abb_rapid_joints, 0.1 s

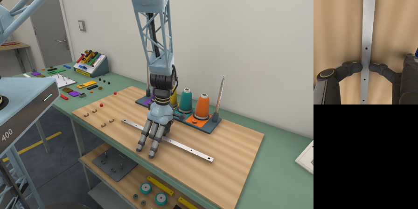R joints 9 50 35 119 -59 31 -163, 576 191 17, -1 -1 -100, -59 -81 1, 14, tips 0 -20 158, 30 113 167, 0 17 160, -30 113 167. Torso joints 592. Base. Camera 531 -416 526, 3 87 -49, 100 -3 2
MoveAbsJ [8.8,49.6,35.4,119.4,-59.1,31.4,-162.7], vmax, fine, tool0;
g_MoveTo 14.3;
Set_thumb [0.0,-20.2,157.7];
Set_index [30.3,112.6,167.1];
Set_middle [0.0,17.4,159.9];
Set_ring [-30.3,112.7,167.0];
Set_torso [591.7];
Set_base [0.0,0.0,0.0];

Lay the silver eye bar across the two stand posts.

MoveAbsJ [9.7,48.4,36.2,120.3,-58.9,30.6,-162.9], vmax, fine, tool0;
g_MoveTo 0.4;
Set_thumb [0.0,-6.7,149.9];
Set_index [30.3,107.8,170.6];
Set_middle [0.0,-3.5,147.7];
Set_ring [-30.3,108.3,170.3];
